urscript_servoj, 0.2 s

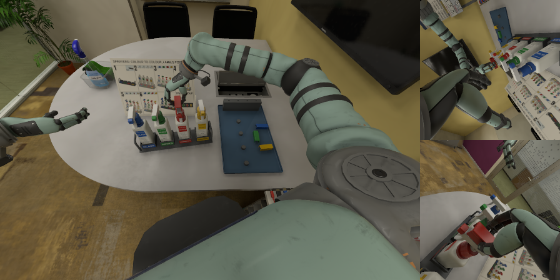R joints 75 51 -61 87 122 -71 -13, 531 -95 270, 1 0 -100, 21 98 0, 20, tips 13 24 104, 20 57 105, 6 57 105. L joints 31 71 -21 110 132 -41 -113, 520 218 340, 87 -35 -35, 38 93 0, 73, tips 13 3 104, 18 -82 105, 3 -82 105. Torso joints 285. Base. Head -24 53. Camera 104 -29 650, 49 -24 -84, -40 -92 4
servoj([1.3129, 0.8943, -1.0686, 1.5206, 2.1332, -1.2438, -0.2248]) # right
rq_move(192) # right
set_thumb([0.013, 0.024, 0.104]) # right
set_index([0.020, 0.057, 0.105]) # right
set_middle([0.006, 0.057, 0.105]) # right
servoj([0.5413, 1.2417, -0.3733, 1.9233, 2.3108, -0.7226, -1.9778]) # left
rq_move(24) # left
set_thumb([0.013, 0.003, 0.104]) # left
set_index([0.018, -0.082, 0.105]) # left
set_middle([0.003, -0.082, 0.105]) # left
set_torso([0.285])
set_base([0.000, 0.000, 0.0000])
set_head([-0.4137, 0.9181])

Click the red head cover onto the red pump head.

servoj([1.2903, 0.8892, -1.0631, 1.5239, 2.1117, -1.2235, -0.2526]) # right
rq_move(238) # right
set_thumb([0.015, 0.042, 0.098]) # right
set_index([0.019, 0.047, 0.102]) # right
set_middle([0.005, 0.047, 0.101]) # right
set_middle([0.003, -0.083, 0.105]) # left
set_base([0.000, 0.000, 0.0001])
